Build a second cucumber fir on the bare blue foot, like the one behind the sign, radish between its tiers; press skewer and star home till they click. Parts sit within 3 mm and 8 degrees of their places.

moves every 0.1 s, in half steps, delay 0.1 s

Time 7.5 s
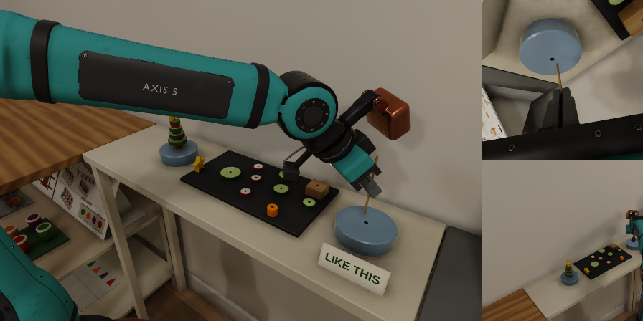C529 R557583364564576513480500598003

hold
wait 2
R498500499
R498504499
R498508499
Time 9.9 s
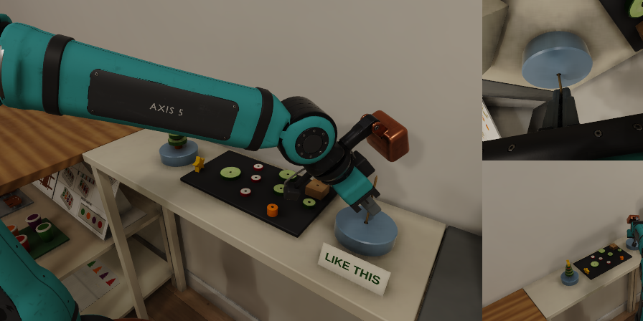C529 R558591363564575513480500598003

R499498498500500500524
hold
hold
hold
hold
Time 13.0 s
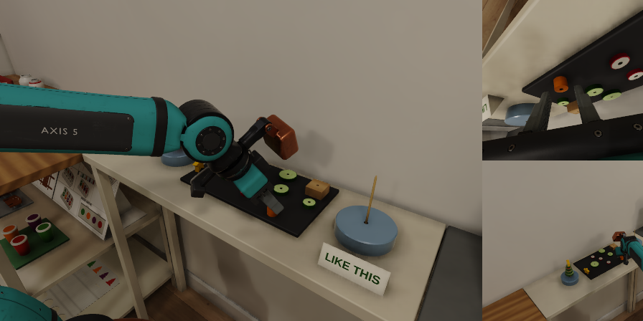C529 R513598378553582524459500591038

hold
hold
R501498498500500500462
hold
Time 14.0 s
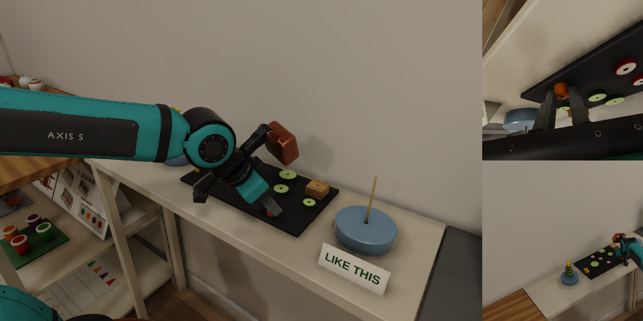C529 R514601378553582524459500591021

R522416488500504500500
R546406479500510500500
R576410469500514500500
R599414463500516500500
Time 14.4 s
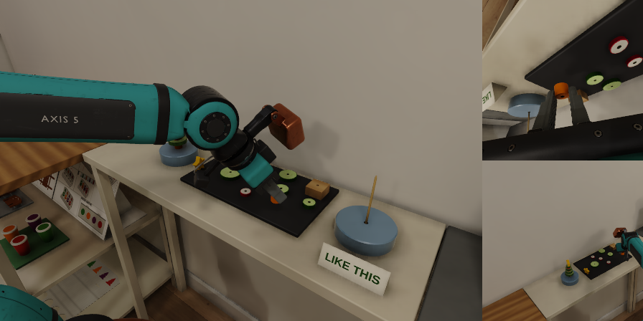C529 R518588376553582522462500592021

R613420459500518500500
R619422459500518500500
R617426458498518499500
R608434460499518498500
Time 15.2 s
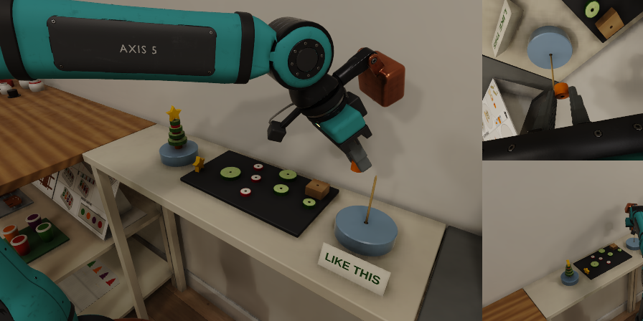C529 R551567365556582512479499598021

R531504488
R514502494
hold
hold
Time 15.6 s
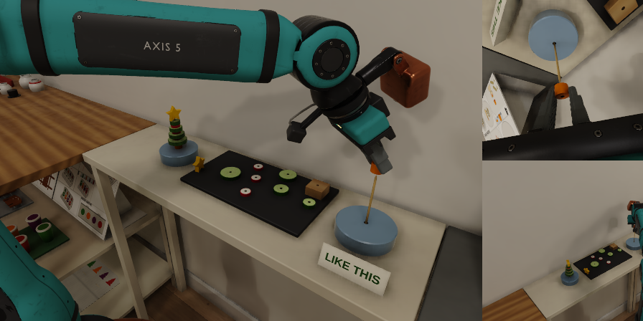C529 R557567363556582512480499598021

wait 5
R498504499
R496512499
R496518499
R496524499
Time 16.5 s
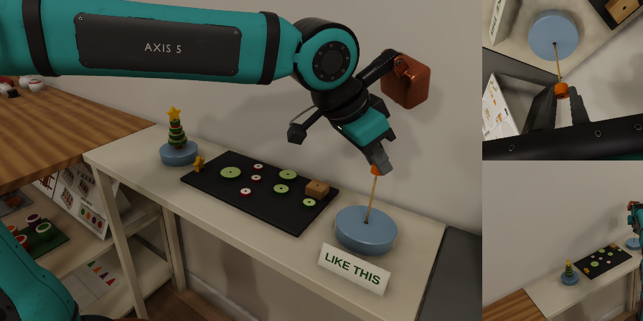C529 R556569363556582512480499598021

R498540499
R498558499
R498574499
R496584499
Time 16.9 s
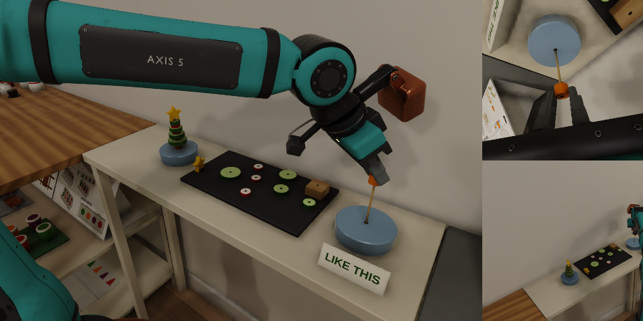C529 R556574363556582512480499598021

R498586499
R498584499
R498568499
R496550499
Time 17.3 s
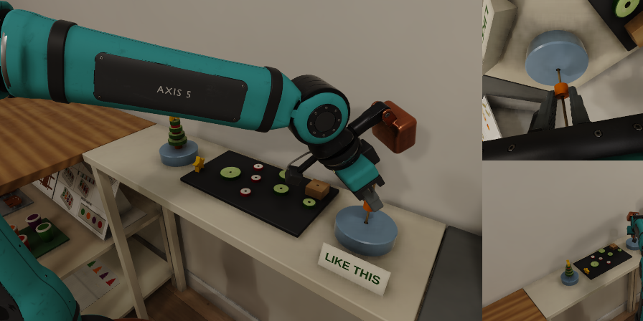C529 R556590363556582512480499598021

R498526499
R498512499
R498502499
hold
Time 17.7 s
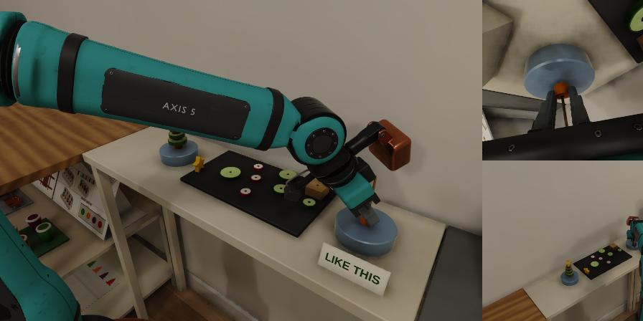C529 R556595363556582512480499598021

hold
R498498499500502500515
hold
hold
R498498499500500500500
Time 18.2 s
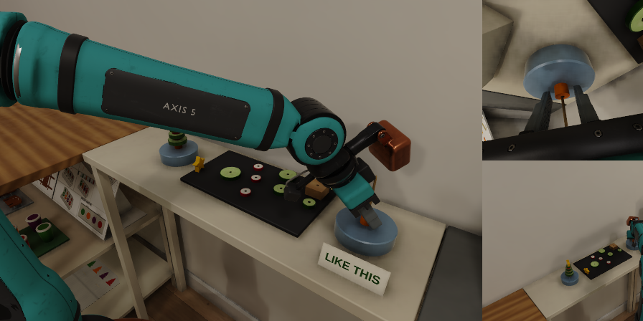C529 R556596363556582512481500598036

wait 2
R474486496500498500500
R447476496500496500534
R416468508500492500500
R399470528500486500500
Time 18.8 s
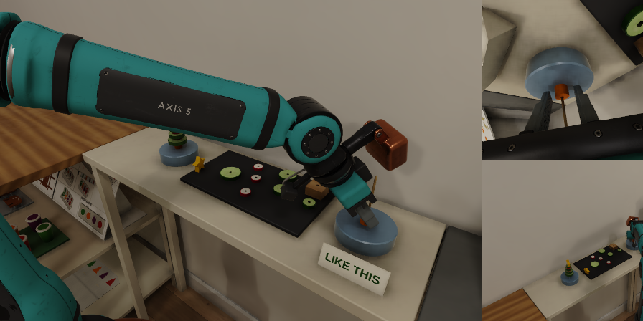C529 R553594363556582512480500598039

R395478556500476500500
R394486579499470502500
R394490593499466502500
R394492600499464502500
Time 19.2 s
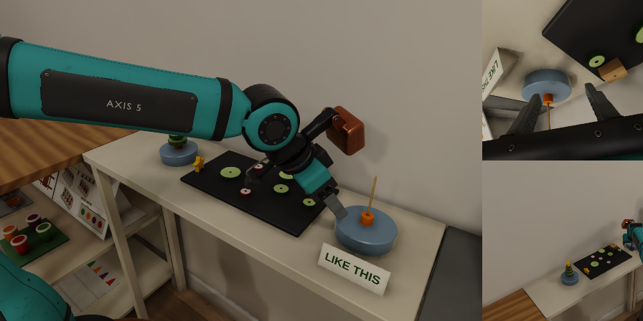C529 R535590372554582519467500594070

R393492603499464502500
R391492603501464502500
R391494603501464502500
R392492601501462502500
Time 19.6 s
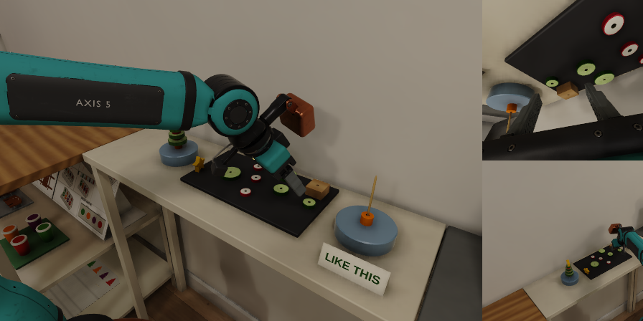C529 R518589389549583528449501586070

R394494600501462502500
R400496595501462504500
R409502585501468502500
R419510574501474502500
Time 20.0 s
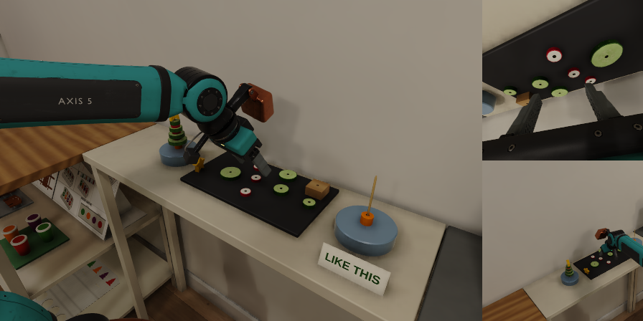C529 R501589405542583537432501574070

R432520559
R446526546
R466520529501496502500
R483512516
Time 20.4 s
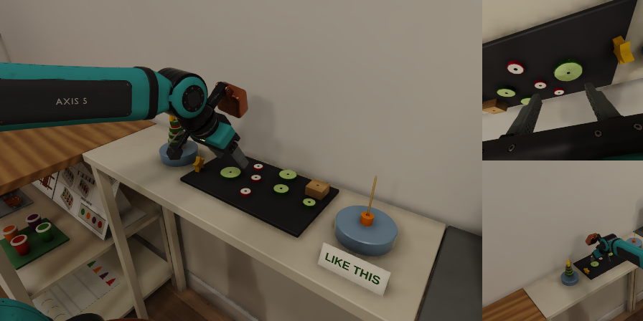C529 R490592415538583541426501568070

hold
hold
hold
hold
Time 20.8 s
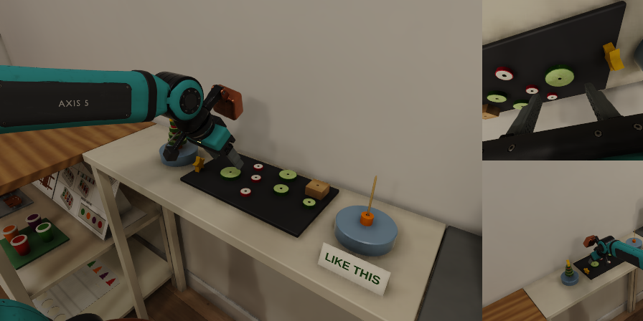C529 R489593416537583541426500567070

hold
hold
hold
R501498498
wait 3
R505514504
R508526509
R512536510
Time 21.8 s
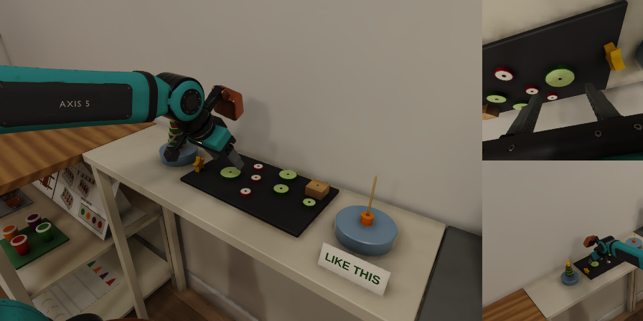C529 R490595417537583541426500567070

R510536509
R506532506
R503528503
R500520500
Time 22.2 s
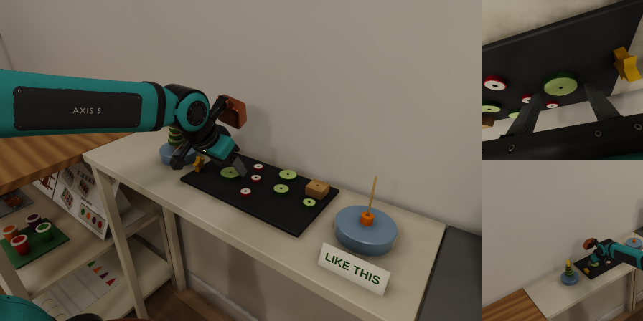C529 R491601418537583541426500567070

hold
hold
R500498500500500500460
R500498500500500500460
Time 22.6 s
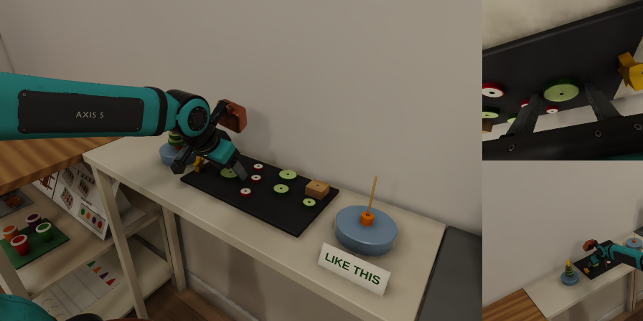C529 R491602418537583541426500567060

R500498500500500500460
R499498498500500500490
R499498498500500500490
R499498498501500498490
R501498498501500498490
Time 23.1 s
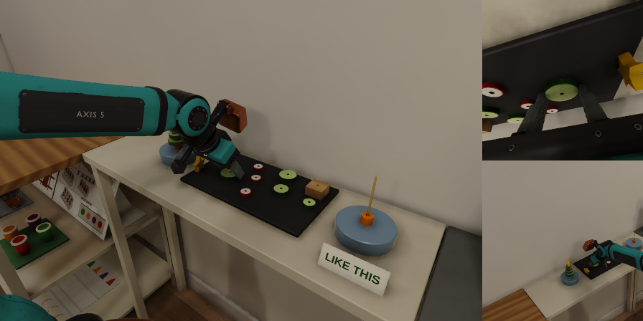C529 R491602418537584541426500567049

hold
hold
hold
R498498499
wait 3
R499474496
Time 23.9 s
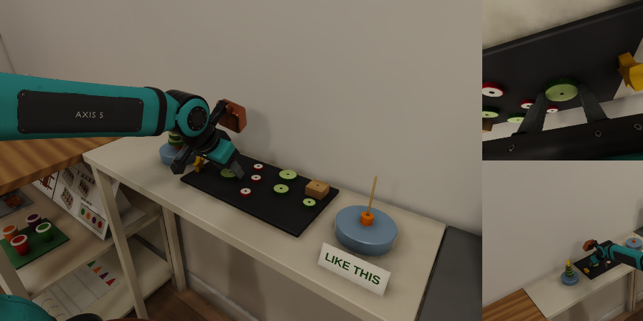C529 R491602418537583541426500567049

R503448490500502500500
R517426480500506500500
R533424466500510500500
R560432447500518500500
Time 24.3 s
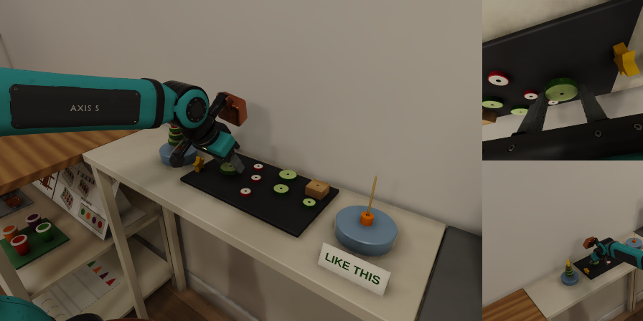C529 R492594416538583541427500568049

R580442430500524500500
R595450420500530500500
R603454416500530500500
R606458413498530499500
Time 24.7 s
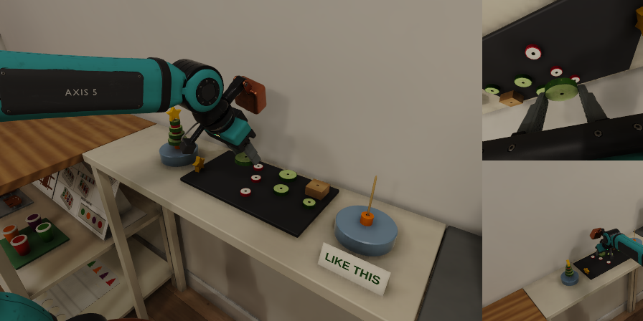C529 R505585406542583536436499577049

R606458413499530498500
R605458411499530498500
R604456413499532498500
R607456411498530499500
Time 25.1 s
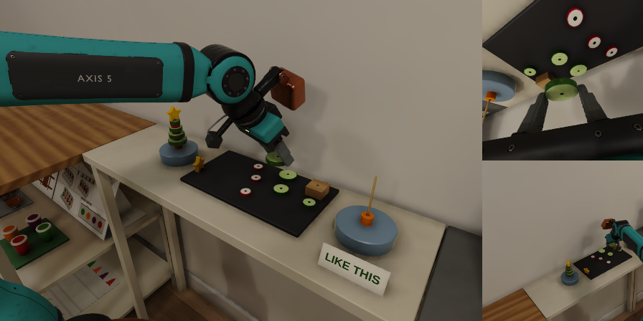C529 R522578392547583529450499587049

R606458413498530499500
R605458411498530499500
R602458414499532498500
R588466424499530498500
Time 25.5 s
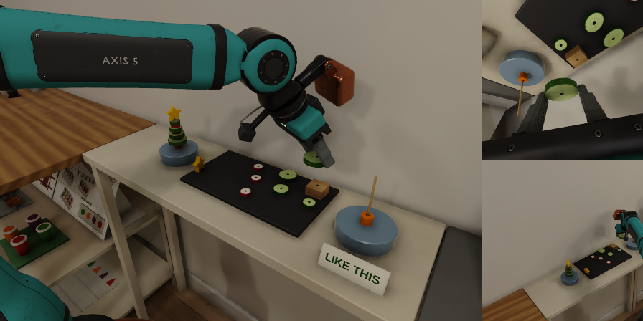C529 R540571378551584520465499594049

R571474438499528498500
R555484450498520499500
R546490460
R540502466
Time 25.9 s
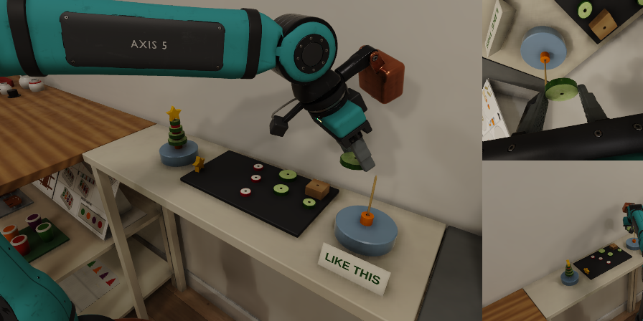C529 R551567368554583512479499598049

R534508471
R523508480
hold
hold
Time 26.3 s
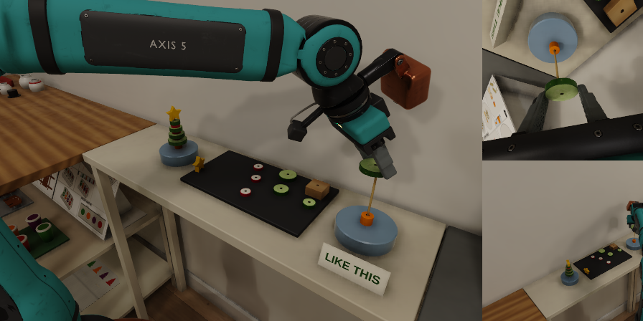C529 R557568363554584511480500598049

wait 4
R496498499
hold
hold
R496504499
R496512499
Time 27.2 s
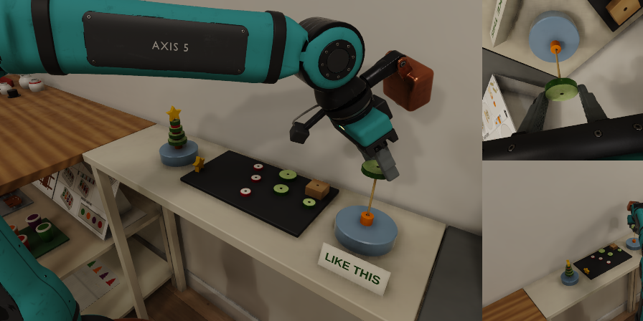C529 R557569363554583511480500598049

R496522499
R496530499
R496548499
R498568499
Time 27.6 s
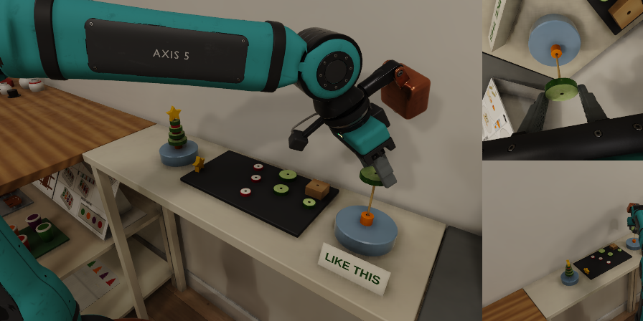C529 R557574363554583511480500598049

R498584499
R498588499
R498574499
R498556499
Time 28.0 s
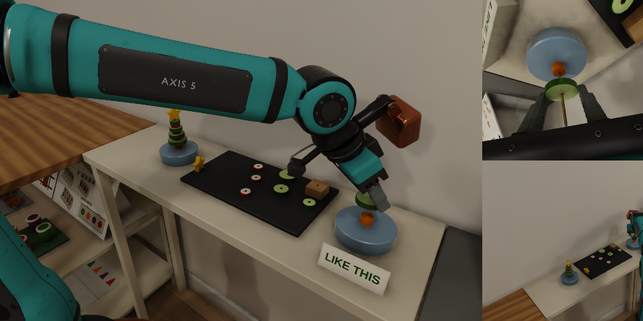C529 R557588363554583511480500598049

R496532499
R496514499
hold
hold
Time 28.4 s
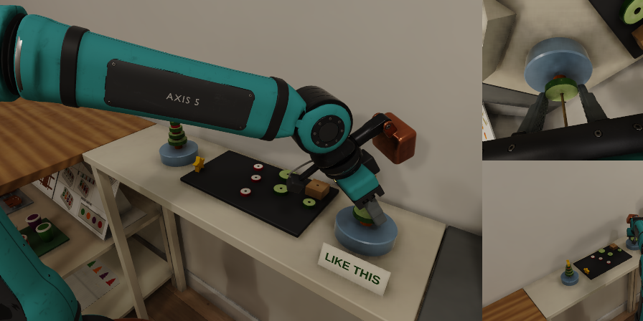C529 R557592363554583511480500598049

R498498499
hold
R498498499500500500519
hold
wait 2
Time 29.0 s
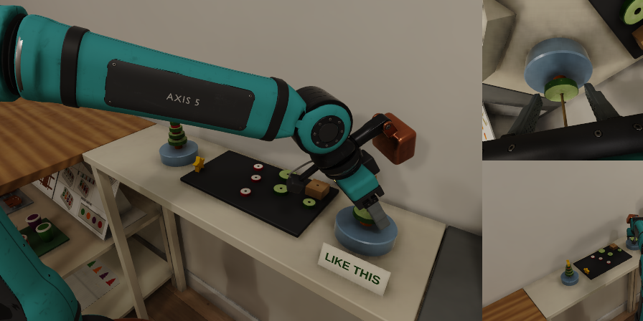C529 R557592363554583511480500598068

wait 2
R472486496
R443478495500498500473
R408470507501492498500
R387472526500484500500
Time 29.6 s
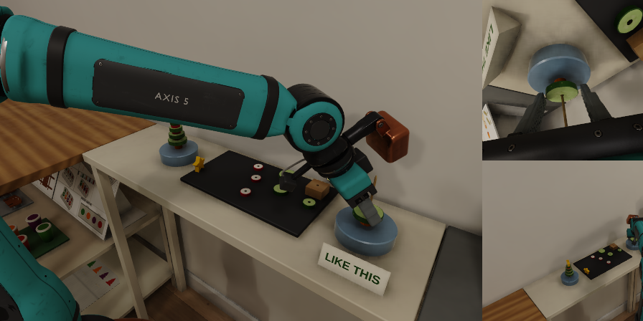C529 R550590363554583512479500598041

R377482553500476500500
R376490571499470502500
R376498584501466502500
R377500588501466502500
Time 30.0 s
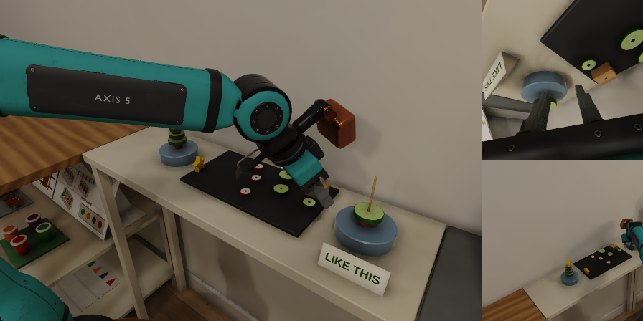C529 R530588373552583519464501593041

R374502589501464502500
R376500585502464501500
R386506578502468501500
R400512568501474502500
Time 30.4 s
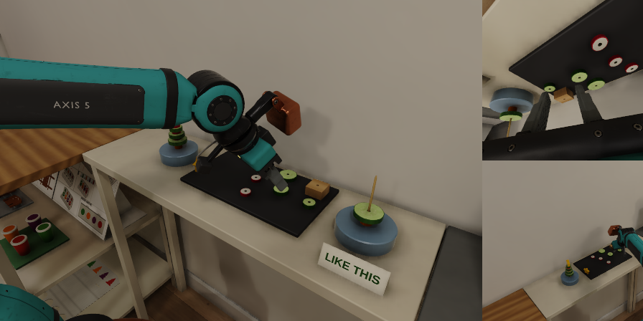C529 R510588387547583529447501585041

R419524553501482502500
R435528541
R459524525
hold
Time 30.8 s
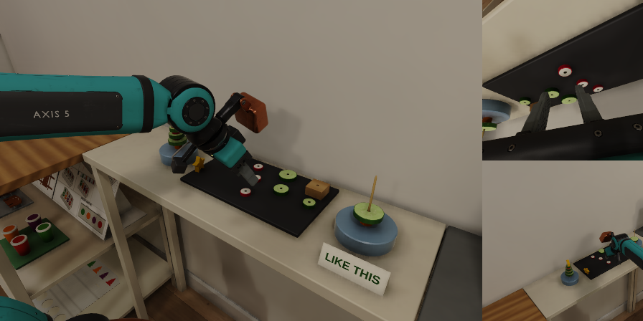C529 R498592395545584532441500581041

hold
hold
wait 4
R502500499
hold
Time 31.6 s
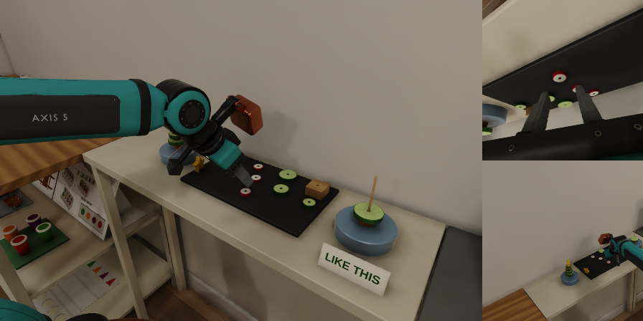C529 R498593396544584533441500581041

hold
hold
R505512504
R510526507
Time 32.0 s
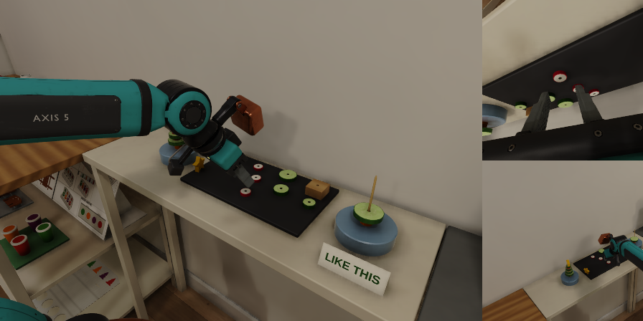C529 R498593396544584533441500581041

R512536508
R510536507
R507532504
R505528504
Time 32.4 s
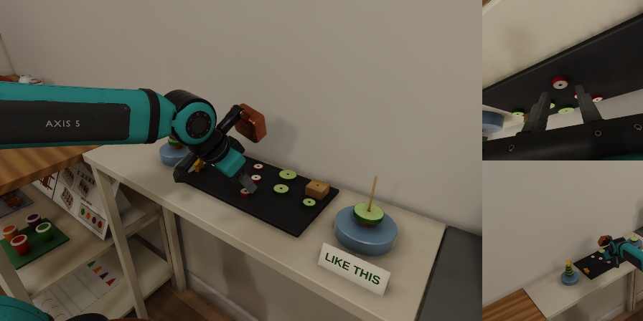C529 R500599397544584533441500581041

R504520501
hold
hold
R499498498500498500460
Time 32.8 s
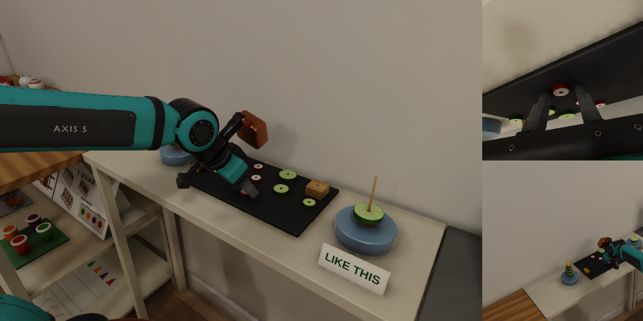C529 R501602398544584533441500581041

hold
hold
hold
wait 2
R501472496500502500500
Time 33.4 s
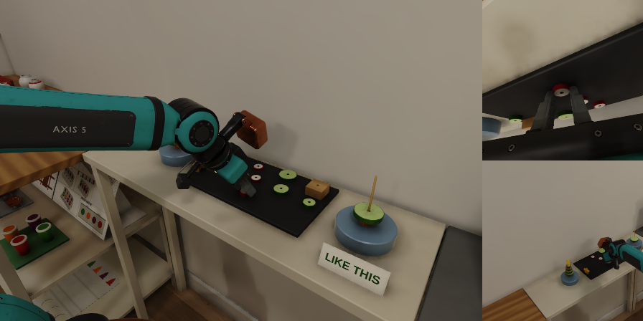C529 R500602397544584533440500580024

R504446493
R520424483500506500500
R538418470500512500500
R568424456500518500500
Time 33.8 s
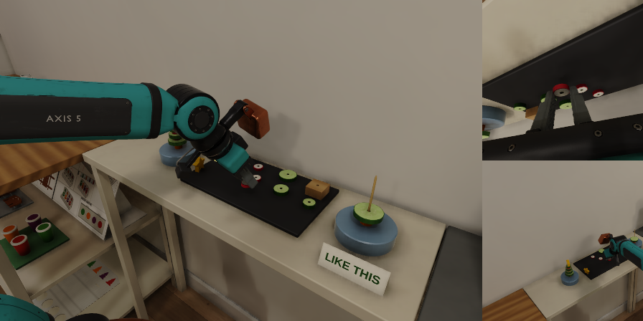C529 R503592395544584532442499582024

R593432443498522499500
R610440435498526499500
R615444433498526499500
R615444431499528498500
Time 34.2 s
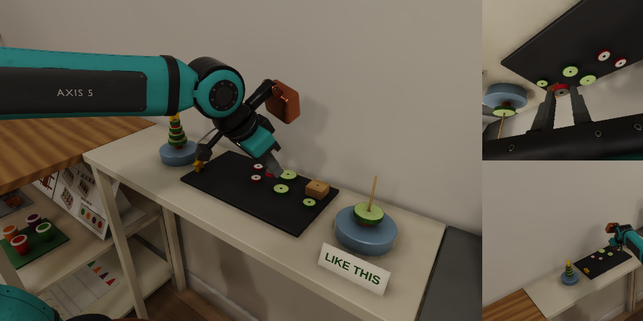C529 R519582386548584526454499589024

R615444431499526498500
R616444429499526498500
R615446431500526500500
R605454436500528500500
